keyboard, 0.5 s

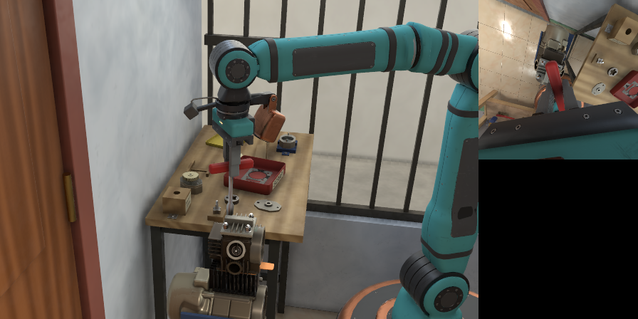R -4 493 1014, 0 100 0, -40 0 92, 18. Base. Camera 712, 1 42 91, 100 -3 0

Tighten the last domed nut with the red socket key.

> a1 r1 w1 q50 x17
